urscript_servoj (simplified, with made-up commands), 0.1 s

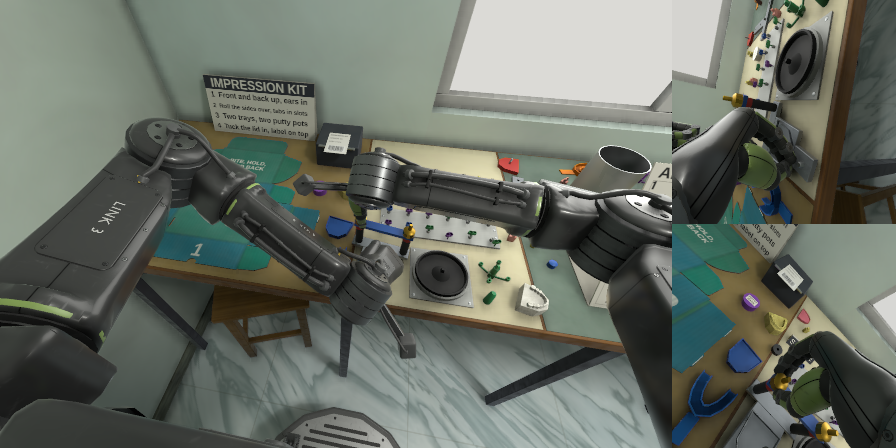R joints 79 13 -89 97 43 -84 79, 505 33 93, 0 -4 -100, 99 10 0, 15, tips 11 31 124, 23 61 125, 8 62 125, -10 43 56, -22 42 51. L joints 86 13 -117 119 27 -81 75, 405 -2 25, 28 32 -90, -77 64 -1, 0, tips 10 -39 123, 22 -41 120, 6 -50 123, -10 -41 61, -22 -40 55. Torso joints 447. Base. Camera 98 13 561, 63 11 -77, 17 -98 0
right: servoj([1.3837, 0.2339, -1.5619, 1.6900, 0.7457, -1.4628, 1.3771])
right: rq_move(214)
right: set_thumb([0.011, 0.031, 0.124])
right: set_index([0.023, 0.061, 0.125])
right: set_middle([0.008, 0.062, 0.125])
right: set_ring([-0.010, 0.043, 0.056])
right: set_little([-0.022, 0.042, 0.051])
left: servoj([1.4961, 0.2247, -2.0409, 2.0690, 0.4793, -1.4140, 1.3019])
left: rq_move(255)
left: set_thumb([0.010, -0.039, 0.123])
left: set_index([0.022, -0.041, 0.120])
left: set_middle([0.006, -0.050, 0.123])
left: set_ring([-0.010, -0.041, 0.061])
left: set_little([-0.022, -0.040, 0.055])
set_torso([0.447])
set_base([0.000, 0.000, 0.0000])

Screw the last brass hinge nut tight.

right: servoj([1.3847, 0.2290, -1.5602, 1.6856, 0.7507, -1.4684, 1.3799])
right: rq_move(205)
right: set_thumb([0.011, 0.028, 0.124])
right: set_index([0.023, 0.064, 0.125])
right: set_middle([0.008, 0.065, 0.125])
right: set_ring([-0.011, 0.043, 0.056])
left: servoj([1.4801, 0.2248, -2.0584, 2.0592, 0.4658, -1.4052, 1.3076])
left: set_thumb([0.012, -0.042, 0.122])
left: set_index([0.027, -0.055, 0.125])
left: set_middle([0.006, -0.052, 0.124])
left: set_ring([-0.010, -0.041, 0.060])
left: set_little([-0.021, -0.040, 0.054])
set_base([0.000, 0.000, 0.0003])
